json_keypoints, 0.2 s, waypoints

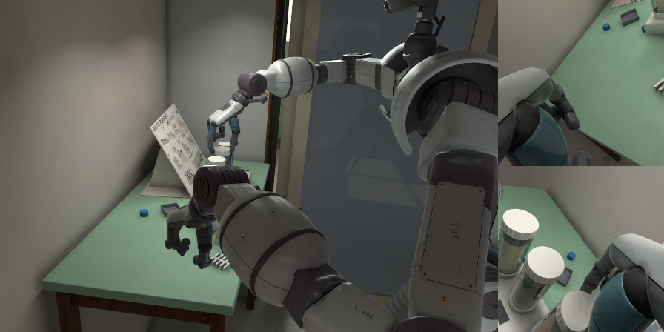R 631 -341 209, -1 1 -100, 81 58 0, 32, tips 21 22 153, 23 94 155, 9 56 78. L 561 251 134, 0 0 -100, -85 53 0, 18, tips 24 -31 133, 25 -86 136, 9 -54 93. Base. Camera 315 1028 663, 15 -93 -34, -98 -18 6
{"right": {"points": [632.1, -342.5, 329.0, 609.6, -356.6, 209.1, 652.3, -326.2, 208.9], "thumb": [20.6, 21.9, 153.1], "index": [22.6, 94.0, 154.8], "middle": [8.9, 55.6, 78.4]}, "left": {"points": [561.4, 251.0, 253.9, 545.3, 260.9, 133.9, 577.5, 240.7, 134.0], "thumb": [23.9, -31.3, 133.3], "index": [25.5, -85.6, 135.5], "middle": [8.9, -54.0, 92.9]}, "base": [0.0, 0.0, 0.000]}

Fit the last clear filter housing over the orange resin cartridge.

{"right": {"points": [631.1, -343.2, 329.1, 612.7, -348.1, 209.1, 648.3, -335.9, 209.0], "thumb": [23.9, 52.8, 146.1], "index": [25.9, 63.6, 147.6], "middle": [8.9, 55.4, 79.0]}, "left": {"points": [561.6, 250.6, 254.0, 545.4, 260.7, 134.0, 577.9, 240.4, 134.0], "thumb": [24.4, -31.2, 133.3], "index": [25.2, -85.1, 134.8], "middle": [8.9, -54.0, 93.0]}}
